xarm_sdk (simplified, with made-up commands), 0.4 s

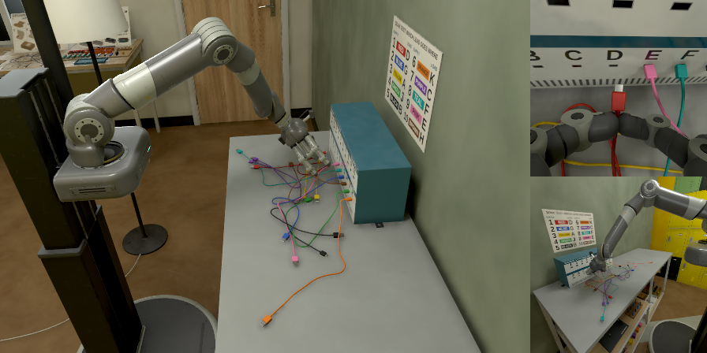R 716 313 87, 67 -13 -73, -11 -99 7, 0, tips 0 -12 159, 30 94 176, 0 8 162, -30 94 176. Base. Camera 509 -1015 893, 0 83 -55, 100 -4 -5
arm.set_servo_cartesian([716.4, 313.5, 86.5, 174.3, -42.5, -2.6])
arm.set_gripper_position(0)
arm.move_thumb(0.0, -11.6, 158.9)
arm.move_index(30.3, 94.2, 176.3)
arm.move_middle(0.0, 7.9, 161.7)
arm.move_ring(-30.3, 94.2, 176.2)
base.move(0.0, 0.0, 0.0)

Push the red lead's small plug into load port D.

arm.set_servo_cartesian([727.9, 313.8, 77.3, 174.3, -42.5, -2.6])
arm.set_gripper_position(2)
arm.move_thumb(0.0, 3.4, 148.9)
arm.move_index(30.3, 94.6, 175.7)
arm.move_middle(0.0, -15.1, 144.8)
arm.move_ring(-30.3, 93.2, 176.2)
base.move(-0.1, 0.0, 0.0)
